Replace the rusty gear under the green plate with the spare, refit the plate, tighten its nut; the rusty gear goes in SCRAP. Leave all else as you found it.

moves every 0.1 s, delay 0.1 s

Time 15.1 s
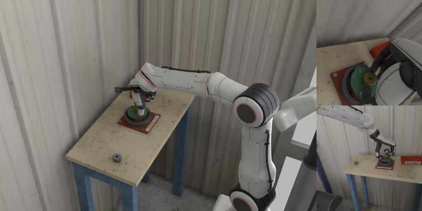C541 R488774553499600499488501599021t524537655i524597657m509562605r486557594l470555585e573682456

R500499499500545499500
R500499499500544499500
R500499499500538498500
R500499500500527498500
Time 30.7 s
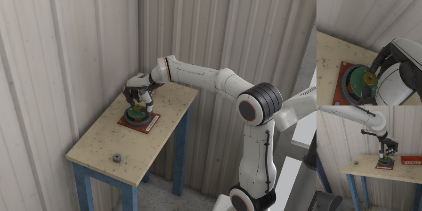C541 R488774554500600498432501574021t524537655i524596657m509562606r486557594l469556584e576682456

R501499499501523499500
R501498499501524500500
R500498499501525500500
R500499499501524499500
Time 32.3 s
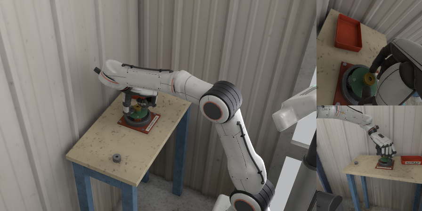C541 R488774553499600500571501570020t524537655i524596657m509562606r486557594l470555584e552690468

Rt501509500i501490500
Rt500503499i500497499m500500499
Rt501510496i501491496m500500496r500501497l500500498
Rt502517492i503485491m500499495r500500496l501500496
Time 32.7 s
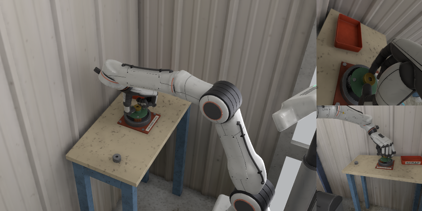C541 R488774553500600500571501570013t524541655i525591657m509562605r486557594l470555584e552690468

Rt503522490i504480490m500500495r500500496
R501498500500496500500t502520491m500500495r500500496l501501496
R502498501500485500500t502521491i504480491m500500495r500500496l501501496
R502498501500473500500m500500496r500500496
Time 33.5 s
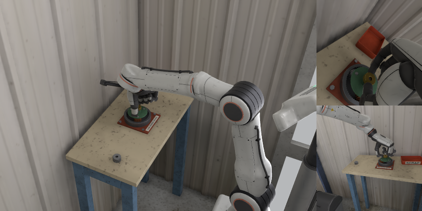C541 R488774553501600498516501599009t524544654i527589655m509562593r486558584l470557575e565684460

R500498501501463501500
R500498501500470501500
R500499501500475502500t504521490m500502499r500502499l500501499
R500499501500476502500
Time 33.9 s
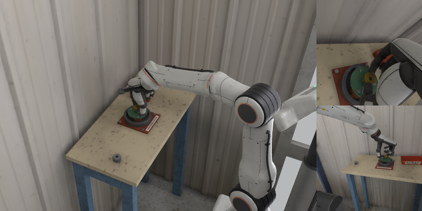C541 R488774553502600499464502593010t523545654i527589655m509563590r486558581l469558573e575682455

R500499501500477501500
R500499501500478501500r499502499
R500499500500478501500
R500499500500478501500
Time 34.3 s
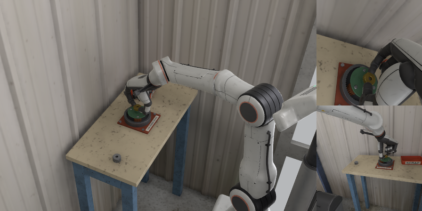C541 R488774554501600500434501575011t524545654i527589656m509564589r486561580l469559572e577682455

R500499500500477500500
R499499500500476500500
R499499500499475501500
R499499500499475501500
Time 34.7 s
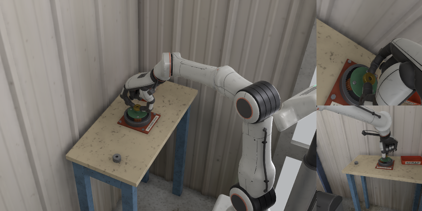C541 R488774554501600500412501548011t524545654i527589656m509564589r485561579l469559572e575682459

R499499500499472500500
R499499499499468499500
R499499499499465500500
R499499499499460500500
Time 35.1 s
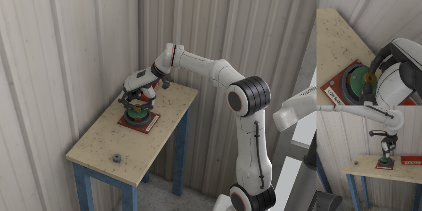C541 R487774554500600501400500497011t525544654i527589656m509564589r485561579l469559572e570686472

R499499499499457499500
R499499498499456499500
R499500498499456498500
R500500498499459498500
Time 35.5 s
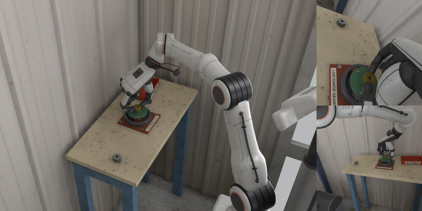C541 R487774554499600502418500442011t525545654i527589656m509564589r485561579l469559572e563693485

R500499497499465498500
R500499498499476498500
R500500498498488497500t504521490
hold
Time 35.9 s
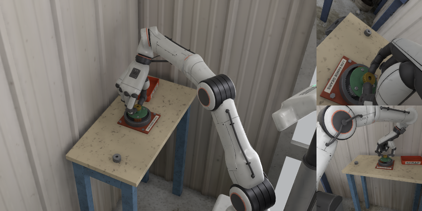C541 R486774554499600501453500412011t525544654i527589656m509564589r485561579l469559572e553705497

hold
hold
R501499498501501499500t502512495i501489495
R502499498501502499500t500501500i500499500
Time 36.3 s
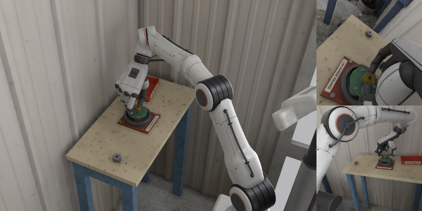C541 R486774554500600500453500412011t525544654i527589656m509564589r485561579l469559572e552706498

Rt500499500i500501500
R501500499500504500500t500499500
R501500499500513500500t501499500i500502500
R502500500500524500500t501498500i500503500
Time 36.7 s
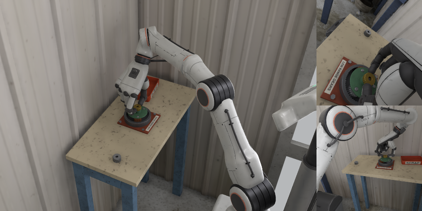C541 R486774554500600500448500415014t525542654i527590656m509564589r485561579l469559572e553705497

R502499500501535500500t500495501i499506500m500498505r500499502l500499502
R502498500501542500500t499494500i498505500m500499508r500499505l501497507
R502497500501545501500t499497500m500499508r500498505l501498505
R503499500501545501500m500500509r500497509l502496505
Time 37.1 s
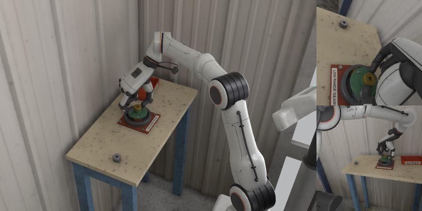C541 R486774554502600499411501454022t525536655i525596656m509563595r485560583l469557576e561695487

R503499499502543501500i499500500m500499507r500499505l501499506
R502498499502540501500m500499506r500501505
R502497499502537501500r500500503l500501504
R502498499502532501500m500500502r500499504
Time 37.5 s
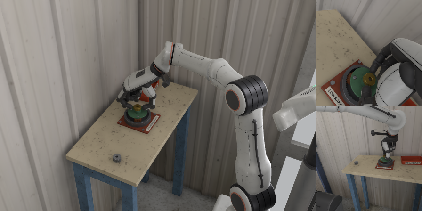C541 R487774554501600498401502515021t524536655i524596656m509562604r486559590l470556583e570686471

R502499499502527501500r500498503l501500502
R501499499502526500500
R501499499502525499500
R501499499502524499500
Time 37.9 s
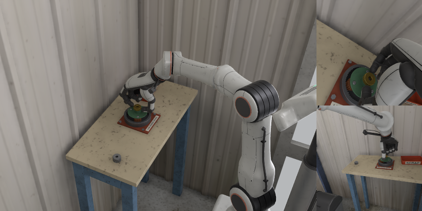C541 R488774554500600498416501555021t524537655i524596656m509562605r486557594l470556585e575682460

R501499499501522500500
R500498498501522500500
R500498499501522500500
R501499499501523499500
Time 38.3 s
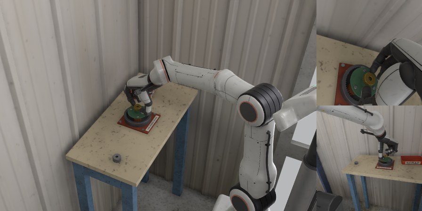C541 R488774554499600498443501582021t524537655i524596656m509562605r486557594l470556585e577681455

R501499499501524499500
R500499499501525499500
R500499499501525499500
R500499499501530499500
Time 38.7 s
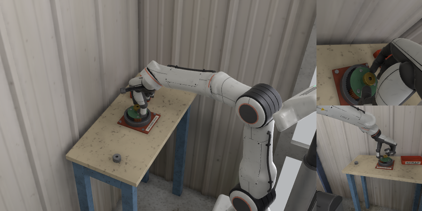C541 R488774553499600499472501596021t524537655i524596656m509562605r486557594l470556585e575682454

R500499499500537499500
R500499499500542499500
R500500499500545499500
R500500499500543499500
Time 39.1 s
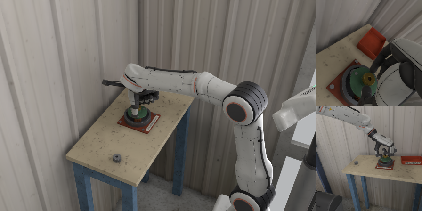C541 R488773553498600499529501596021t524537655i524596656m509562605r486557594l470556585e567683459

R499500499500537499500
R499500499499527499500
R500500500499513498500
hold
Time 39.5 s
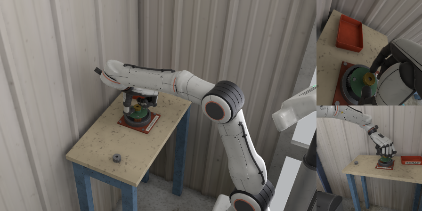C541 R488774553498600500571501571021t524537655i524596656m509562605r486557594l470556585e553689467

hold
Rt500502500i500499500
Rt500507500i501493501
Rt500511500i501489501
Rt500504499i501497499m500500499r500500499l500500499
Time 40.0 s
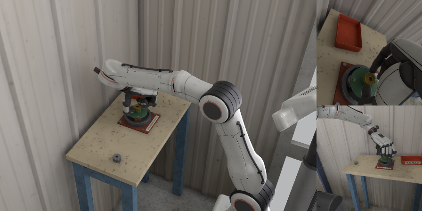C541 R488774553500600500571500570018t524539655i524595656m509562605r486557594l470556585e552690468

Rt501510496i502492495m500500496r500501496l500500496
Rt502518491i503484490m500499495r500500496l501500496
R501499500500499501500t502521490i503481490m500500495r500500496l501501496
R502498500500490501500t502522490i503480490m500500495r500500496l501501496
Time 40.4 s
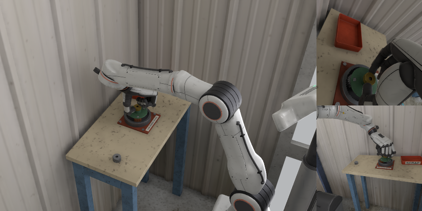C541 R488774552500600499571500570011t525544654i525590655m509562602r486557591l470556582e552690468

R502498501500478500500i504480491m500500496r500500496
R502498501501467500500t502521491m500500496r500501496l501501497
R502497502501458501500m500500496r500501496l500501497
R502498502500455501500
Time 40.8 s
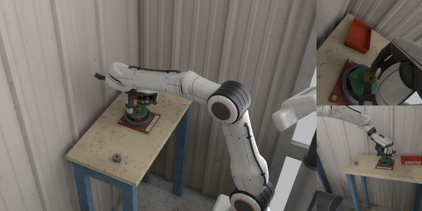C541 R488774553501600499539500592010t525545654i526590655m509562596r486558585l470557577e564685461

R501498502500456501500m500500496r500501496l500501497
R501498502501460501500
R501498501501467502500m500501497r499501497l500501497
R500498501500473502500
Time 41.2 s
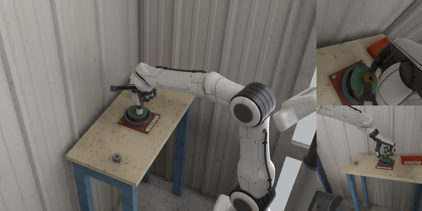C541 R488774553502600499483502599010t525544654i526589655m509562592r486558582l469558574e573682456

R500498501500476501500m500502498r499502498l500501499
R500498501500476501500
R500499501500477501500
R500499501500478501500
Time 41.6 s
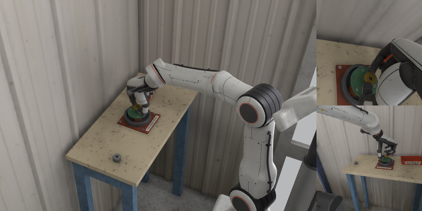C541 R488774553502600499443502582011t525544654i526590655m509564589r485560580l469559572e576682455

R500499501500478501500
R500499501500477501500
R500499501500477501500
R499499501499475501500
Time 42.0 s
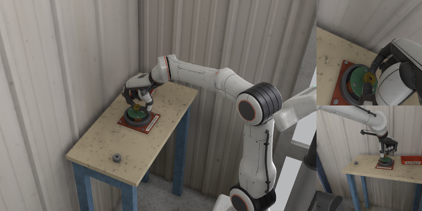C541 R488774554502600500422501562011t525545654i526590655m509564589r485560579l469559572e576682457

R499499500499475501500
R499499500499474501500
R499499500499470500500
R499499500499465500500
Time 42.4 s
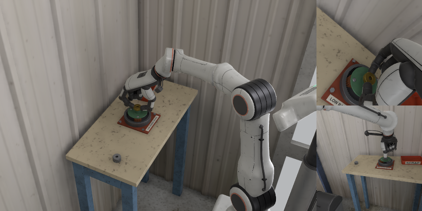C541 R488774554501600500404501528011t525545654i526590655m509564589r485560579l469559572e573683464

R499499500499462500500
R499499499499458500500
R499499499498457500500
R499499498498455499500
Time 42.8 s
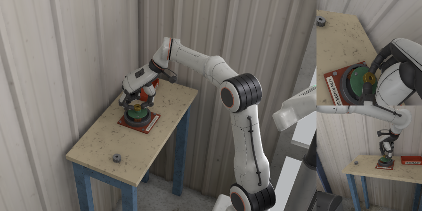C541 R487774554501600502404501471011t525545654i526590655m509564589r485560579l469559572e566689479

R499499498499456499500
R499499498498463499500
R499499498498471498500
R500499498499483498500
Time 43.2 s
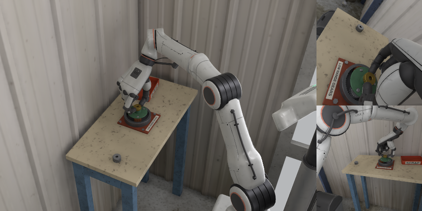C541 R486773554499600501440501420011t525545654i526590655m509564589r485560579l469559572e556701494

hold
hold
hold
Rt501511495i501490496
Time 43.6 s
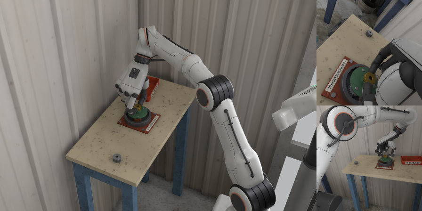C541 R486774554500600501453501412011t525545654i526590655m509564589r485560579l469559572e552705498

R500499498500501500500t500501500i500499500
Rt500499500i500501500
R501499499500504500500t500499500i500502500
R501500499500513500500t500499500i500502500
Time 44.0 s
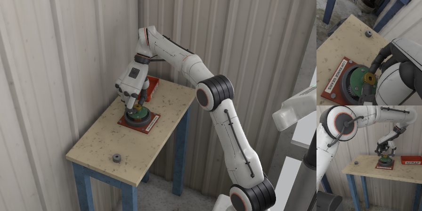C541 R486773554500600500451500413014t525542655i525591656m509564589r485560579l469559572e552705497

R501499500500524500500t500498500i500502500
R501498500501534500500t499495501i499505500m500498506r500500504l501497503
R502498500501541501500t499495500i499504500m500499508r500498505l500498504
R502497500501544502500m500499508r501496506l501497508
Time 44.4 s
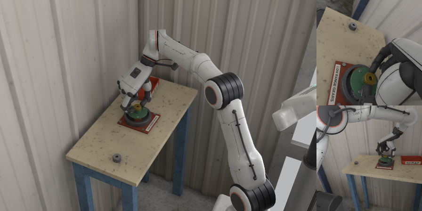C541 R486774554502600499420501439019t524539655i525595656m509563592r485560581l469558574e558698491

R502497500502545502500t500499500m499500509r500498507l500500505
R502497500502543501500m499499508r500500506l501499503
R502497499502539501500r500500506l501500502
R502498499502536501500m500500503r500500503l501500502
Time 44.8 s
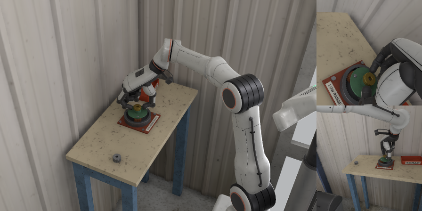C541 R487774554502600498400502501021t524536655i524597656m508562603r486557590l469556580e568687475

R502498499502532501500r500500503l501500502
R501498499502528501500r500500502l500500503
R501498499502526501500
R501498499502525500500
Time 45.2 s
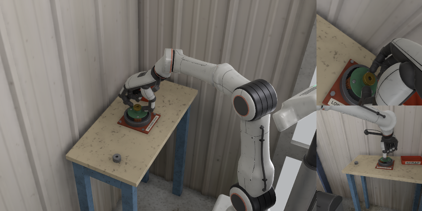C541 R488773554500600498411501546021t524537655i524597656m509562605r486557593l469556583e574683462

R501498499502523499500l501499501
R500498499501522500500
R500498499501522500500
R500498499501522499500
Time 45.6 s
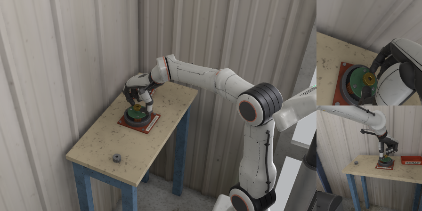C541 R488773554500600498437501577021t524537655i524597656m509562605r486557594l470555585e577682455

R500499499501522499500
R501499499501523500500
R501499499501524499500
R500498499501526499500
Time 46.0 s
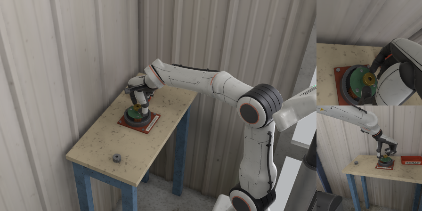C541 R488773553499600498467501595021t524537655i524597656m509562605r486557594l470555585e576682454

R500498500501530499500
R500499499500537499500
R500499499500542499500
R500499499500545499500
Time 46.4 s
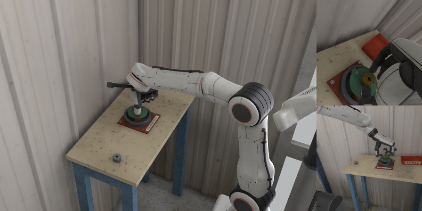C541 R488773553499600499512501599021t524537655i524597656m509562605r486557594l470555585e571683457

R500499499500544499500
R500500499499536498500
R499500498499526499500
R500500499499512499500
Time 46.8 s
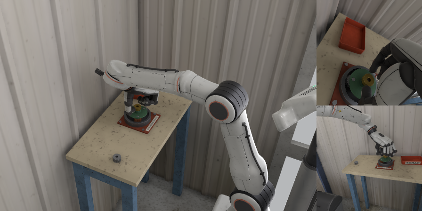C541 R488772553499600500566501575021t524537655i524597656m509562605r486557594l470555585e556688465

R501500500499503499500
hold
hold
R501499499t500505500i500496501
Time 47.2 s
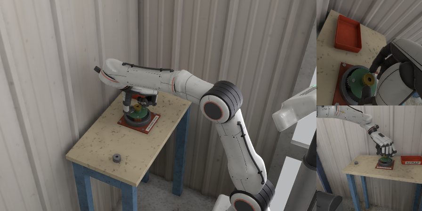C541 R488773553499600500571501570021t524537655i524597656m509562605r486557594l470555585e552690468

hold
Ri500495500
Rt500502500i500495500
Ri500495500
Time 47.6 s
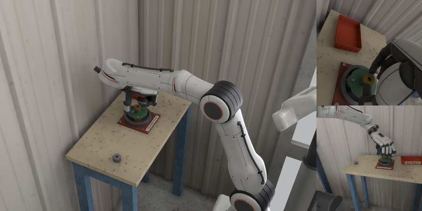C541 R488773553500600500571501571015t524541655i524592657m509562605r486557594l470555585e552690468

Rt500497500i501495500
Rt500499499i500498499
Rt501505497i501494497m500500498r500501497l500501498
Rt501511496i502490495m500500495r500500496l501500496
Rt501513495i502488494r500500496l501501496
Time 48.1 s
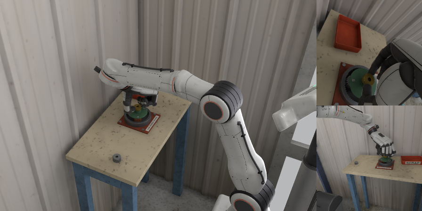C541 R488773553500600500571501570012t524542654i525589656m509562604r486557592l470556583e552690468

R500498500500496500500t501511496m500500495r500500496l501501496
R500498500500484500500t501512496i502487494m500500496r500500496l501501496
R501498501501472500500m500500496r500500496
R501498501501462500500m500500496r500501496l500501497
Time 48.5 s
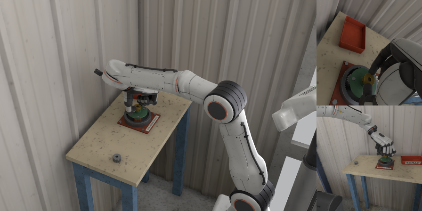C541 R488773553500600499553501585011t524543654i525588656m509562597r486557586l470557578e558687464

R501499501500456500500m500500496r500501496l500501497
R500499500500455501500m500500496r499501496l500501497
R500499500501457501500m500500496r499501496l500501497
R500499500501465501500
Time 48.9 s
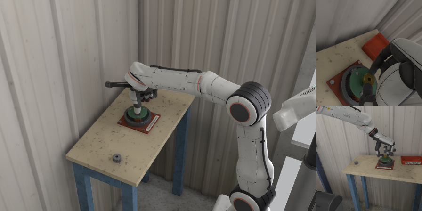C541 R488773553501600498497502600010t524543654i525588656m509562592r486558582l470558575e569683458

R500499500501472501500m500502497r500502498l500501498
R500499499501475501500
R501499499500476501500
R501499500500477501500r499502499
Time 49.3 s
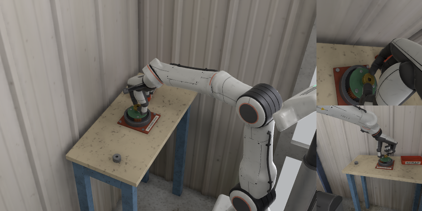C541 R488773554501600499450502587011t524543654i525588656m509564589r486560580l469559572e576682455

R500499500500478501500
R500499499500478501500
R500500499500478501500
R500500499500478501500
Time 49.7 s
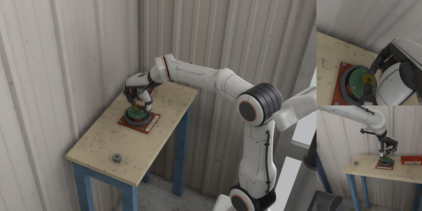C541 R488773554501600500427501568011t524543654i525588656m509564589r485561579l469559572e576682456

R500500499499477501500
R500499499499475501500
R500499499500474501500
R500500499500472501500
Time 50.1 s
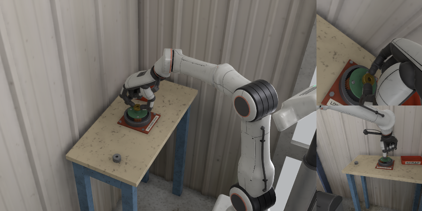C541 R487773554501600500407501537011t524543654i525588656m509564589r485561579l469559572e574683461

R500500499499468500500
R500500499499464500500
R500500499499461500500
R500500499499457500500
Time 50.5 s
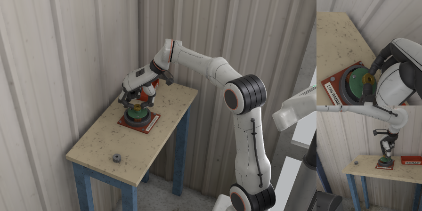C541 R487772554501600501401501487011t524543654i525588656m509564589r485561579l469559572e569686472

R500500499499455499500
R500500498499456499500
R500500498499459499500
R501500499499466499500
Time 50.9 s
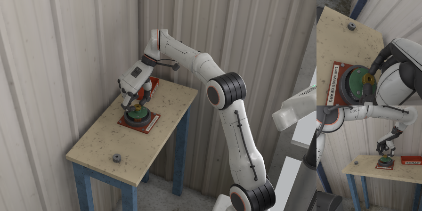C541 R486772554499600502430501428011t524543654i525588656m509564589r485561579l469559572e560696489

R501499499499477498500
R501497499499490498500
R501496499
R501496500499500499500
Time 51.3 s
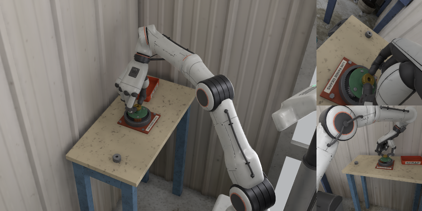C541 R486772553500600501453501412011t524543654i525588656m509564589r485561579l469559572e552705497

Rt502514495i502486494
hold
hold
R501491499
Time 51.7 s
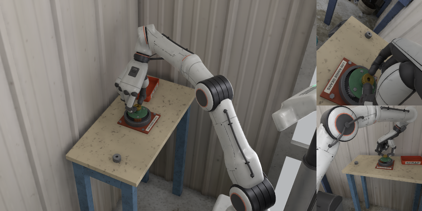C541 R486772553500600500453500412011t524544655i525588657m509564589r485561579l469559572e552706498

R501485498500501500500
R503482492500506500500
R504482484500512500500t502513494i503485493
R505494476500518500500t500505499i501495500
